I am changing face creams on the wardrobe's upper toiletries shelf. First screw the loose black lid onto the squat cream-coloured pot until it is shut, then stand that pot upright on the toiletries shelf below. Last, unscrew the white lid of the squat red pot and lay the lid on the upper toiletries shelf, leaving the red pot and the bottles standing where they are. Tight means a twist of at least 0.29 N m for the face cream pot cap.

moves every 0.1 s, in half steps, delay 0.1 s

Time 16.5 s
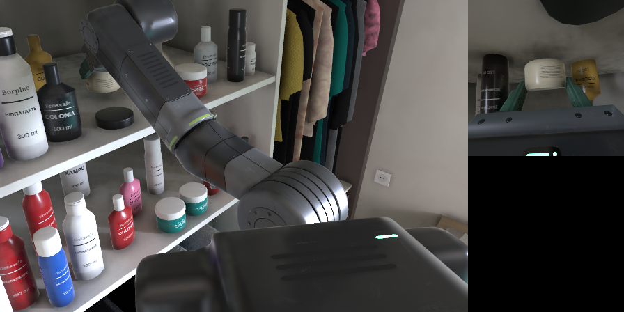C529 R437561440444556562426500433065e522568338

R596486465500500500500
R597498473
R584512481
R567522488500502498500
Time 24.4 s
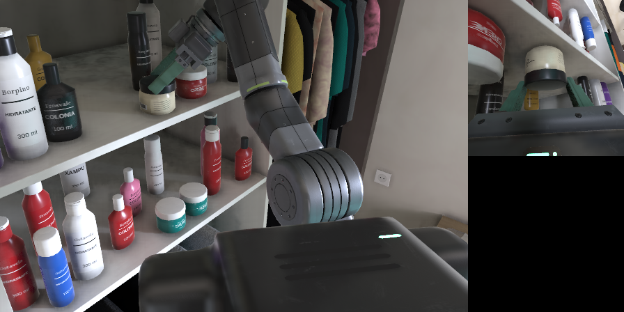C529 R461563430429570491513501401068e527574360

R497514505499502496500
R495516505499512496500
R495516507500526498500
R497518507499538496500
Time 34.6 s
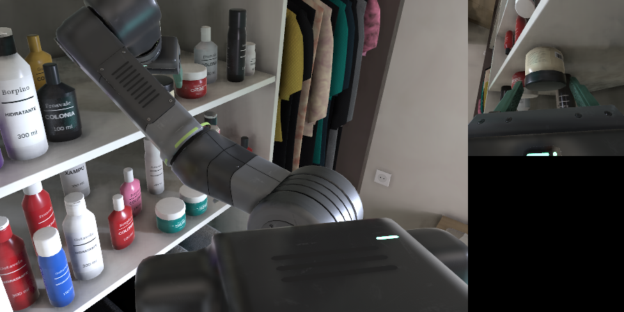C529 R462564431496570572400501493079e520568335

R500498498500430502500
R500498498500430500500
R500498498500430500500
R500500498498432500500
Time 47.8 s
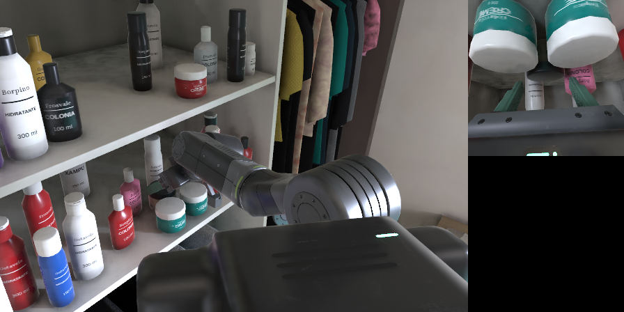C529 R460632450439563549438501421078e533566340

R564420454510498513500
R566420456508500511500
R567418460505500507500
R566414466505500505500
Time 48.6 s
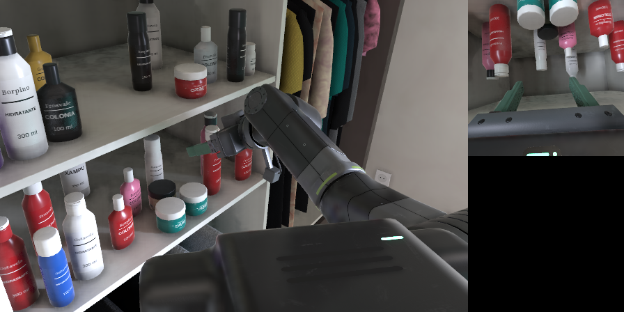C529 R487592433431548554439501421078e551562310

R522392509500506502500
R505394521502508502500
R491396532502508502500
R478404540502508502500
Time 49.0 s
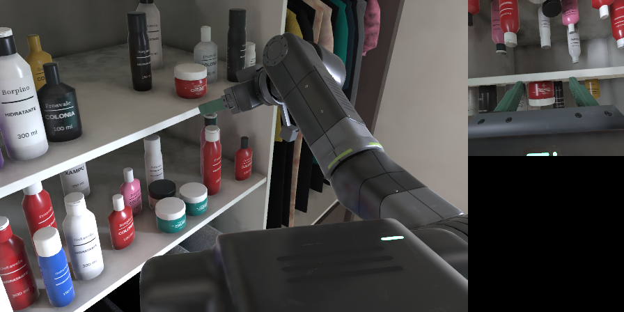C529 R491571435432547557436501423078e550562312

R468416543505508505500
R467444539507506509500
R470472531510502511500
R482490517
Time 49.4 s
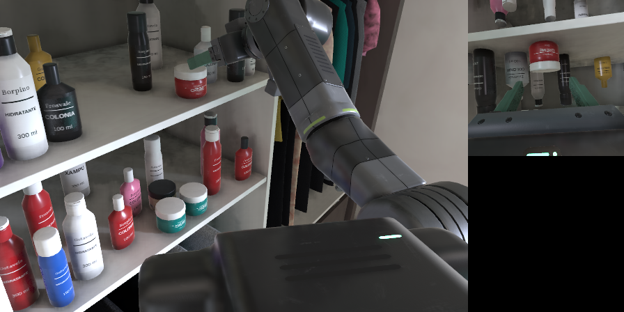C529 R485554444434543562432500427078e546562323

hold
R502498500502500502500
R504498497
hold
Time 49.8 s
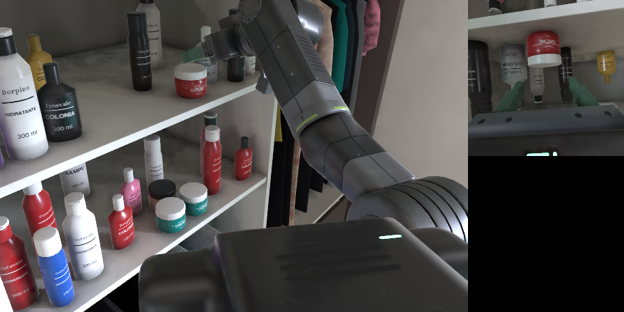C529 R482553446433539563432501427078e545562325

hold
hold
hold
R502498498
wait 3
R496496499503500504464
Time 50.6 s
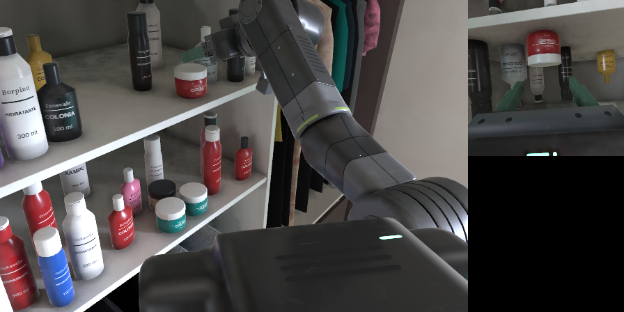C529 R482553446433539563432501427078e545562325

R490494501507502509500
R481492505514502514500
R473492508519502519500
R470498515519500521500
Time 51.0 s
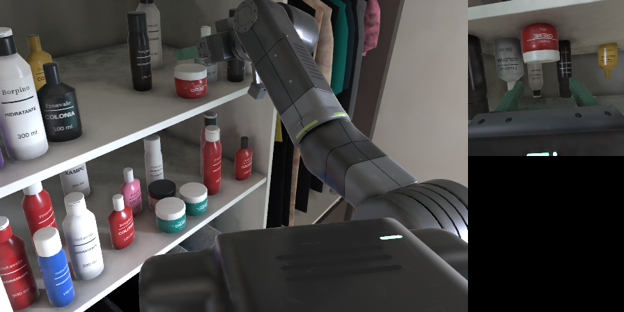C529 R478552448431526567431501428062e545562323

R470506519519500519500
R476512526517500518500
R480516527514500514500
R486518528510500513500
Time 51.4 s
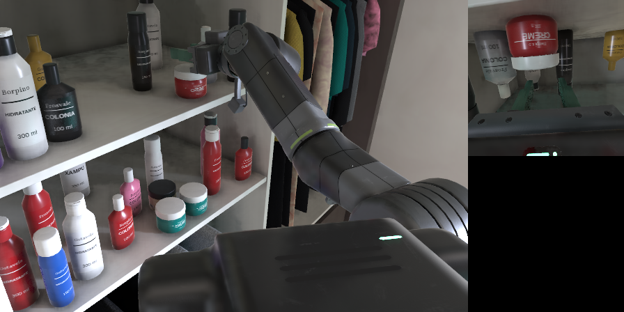C529 R472554452428510569431501428042e545562324

R489516524508498511500
R495514519507498507500
R496512517507500505500
R497510509
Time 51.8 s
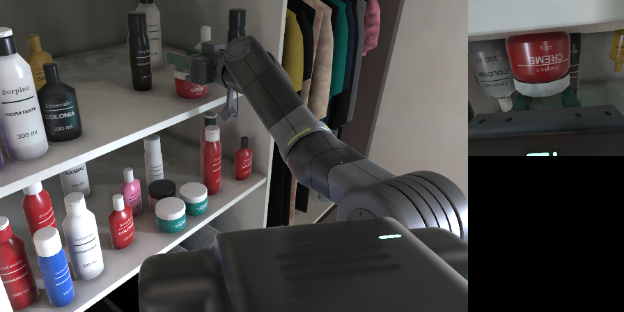C529 R470558458428501569431501428042e543563329

R500512500
R504510497
R504510499
R502514502500498500500
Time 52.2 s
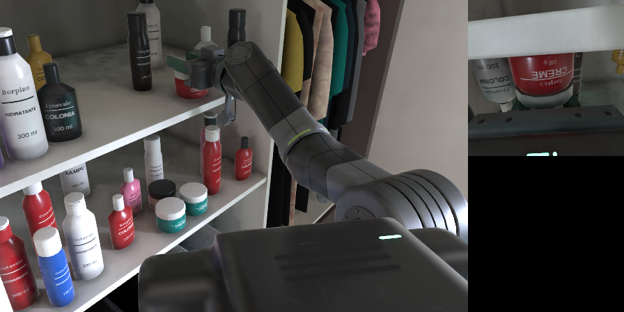C529 R469559459428500569431500428042e543563329

R501520504
R501524504502500500500
R499528506
R499530506500496500500
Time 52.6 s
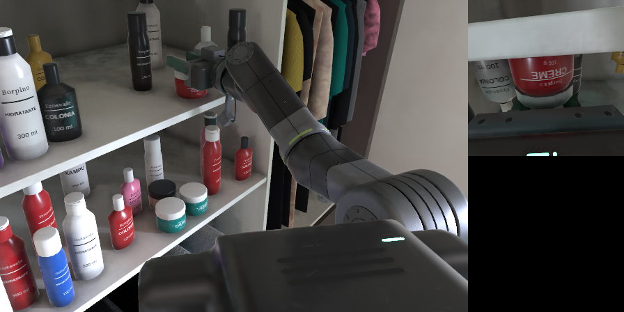C529 R470559459428499569431501428042e543563329

R497530507500494500500
R497532507500492500500
R495532505502488500500
R495532505502484500500
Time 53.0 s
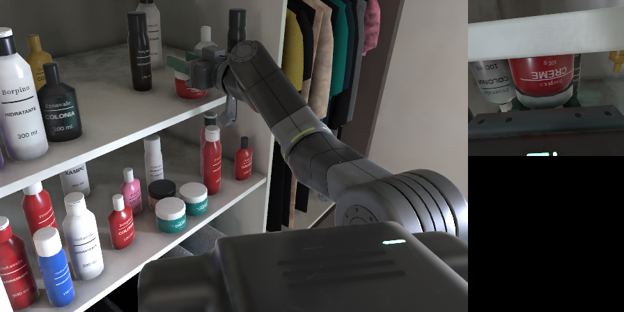C529 R469559458426499567433500425042e543563330

R495532505500482500500
R497532505500480500500
R497530505502480502500
R497530507502482502500
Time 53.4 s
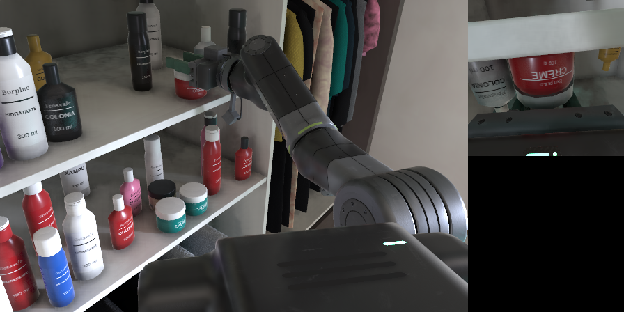C529 R469559457419499558442500419042e543564333

R495532507502482500500
R497530509502484500500
R498530510502488502500
R500530510502492502500
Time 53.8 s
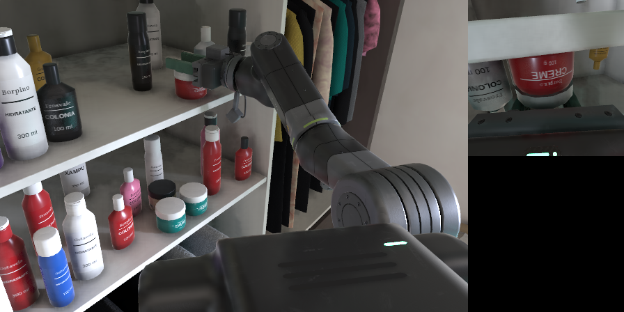C529 R468559456414499550450500414042e542564336

hold
hold
R499532508
R499532506
hold
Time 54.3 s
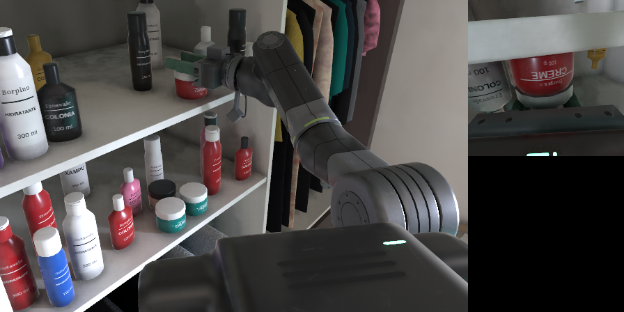C529 R468559456413499549451500413042e542564336

hold
R499528506
R499526506
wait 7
R499528508
R500530510
R500532510
R500532510502496502500
